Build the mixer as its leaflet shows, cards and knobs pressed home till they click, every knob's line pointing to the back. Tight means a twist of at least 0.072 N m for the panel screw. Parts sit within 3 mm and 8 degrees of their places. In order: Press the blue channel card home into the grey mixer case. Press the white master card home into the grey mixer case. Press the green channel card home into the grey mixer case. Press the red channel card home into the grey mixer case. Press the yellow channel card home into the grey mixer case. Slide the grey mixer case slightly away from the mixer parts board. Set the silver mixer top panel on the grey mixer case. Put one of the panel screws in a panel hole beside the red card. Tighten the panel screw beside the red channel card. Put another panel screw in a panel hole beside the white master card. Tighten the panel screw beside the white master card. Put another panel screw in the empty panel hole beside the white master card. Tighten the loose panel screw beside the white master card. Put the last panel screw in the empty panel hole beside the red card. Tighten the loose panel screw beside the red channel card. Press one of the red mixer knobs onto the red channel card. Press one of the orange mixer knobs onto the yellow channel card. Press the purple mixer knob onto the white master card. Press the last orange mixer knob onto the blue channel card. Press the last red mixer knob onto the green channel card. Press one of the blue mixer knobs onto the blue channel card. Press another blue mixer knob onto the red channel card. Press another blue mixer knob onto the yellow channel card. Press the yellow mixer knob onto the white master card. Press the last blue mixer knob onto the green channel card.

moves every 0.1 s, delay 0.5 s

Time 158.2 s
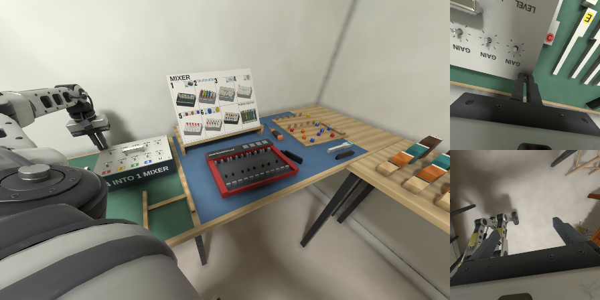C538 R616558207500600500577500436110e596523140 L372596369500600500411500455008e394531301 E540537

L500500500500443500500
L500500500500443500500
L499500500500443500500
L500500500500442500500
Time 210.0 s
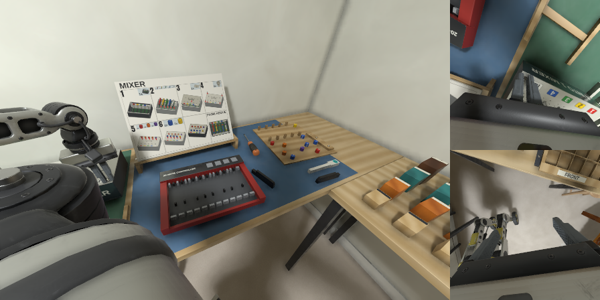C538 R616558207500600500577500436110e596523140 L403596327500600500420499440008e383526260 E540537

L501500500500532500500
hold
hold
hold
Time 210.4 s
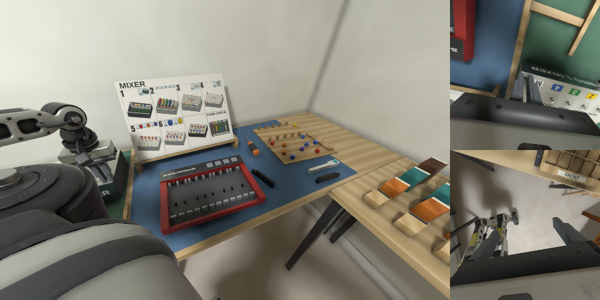C538 R616558207500600500577500436110e596523140 L403596327500600500406500467008e382527259 E540537

L501500500500500500513
hold
hold
L500500500500500500500
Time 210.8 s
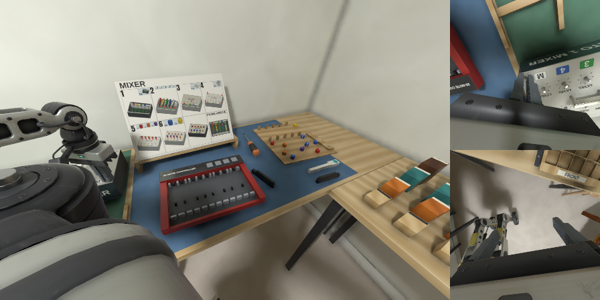C538 R616558207500600500577500436110e596523140 L403596327500600500401500513008e382527259 E540537

L500493500
L500482500500499500500
L512476503500489500500
L531479508500471500500e500497516
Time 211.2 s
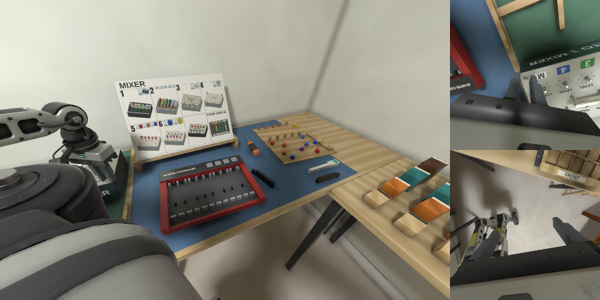C538 R616558207500600500577500436110e596523140 L403596327500600500401500514021e382527259 E540537

L545487511500458500500e501499528
L550495513500452500500e503499536
L551499513500451500500e505502541
L552500513500451500500
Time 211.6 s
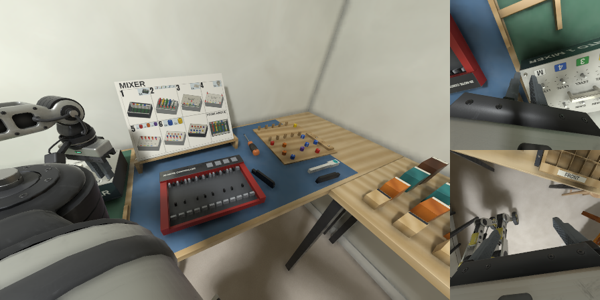C538 R616558207500600500577500436110e596523140 L404591327500600500401500512021e382526259 E540537

L551500513500450500500
L551501513500450499500
L551501513501450499500
L552500513501450500500
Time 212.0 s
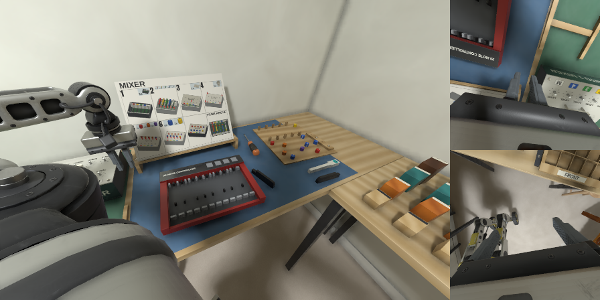C538 R616558207500600500577500436110e596523140 L425586333499600500416499445021e384525274 E540537

L553500513500449500500
L553500514500449500500
L552500513500450500500
L543500511501459500500
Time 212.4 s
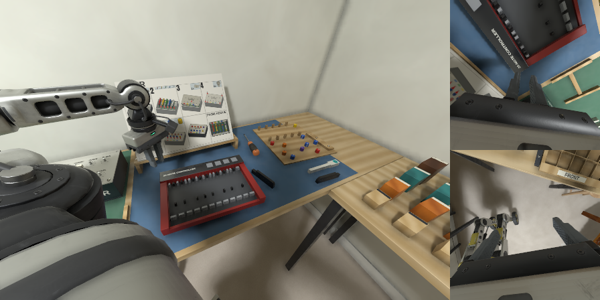C538 R616558207500600500577500436110e596523140 L447586338500600500473500404021e390529294 E540537

L530500507501470500500
L516500504501483499500
hold
L500500500500499500500
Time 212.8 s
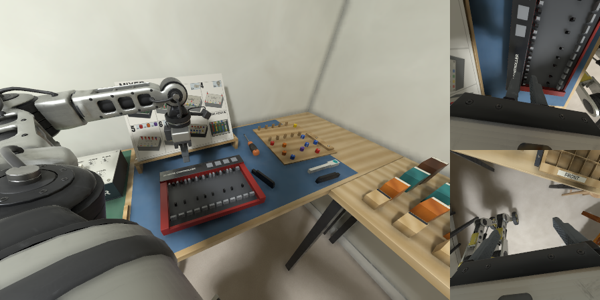C538 R616558207500600500577500436110e596523140 L470586344499600499545500411021e404537314 E540537

hold
L500500500
hold
hold
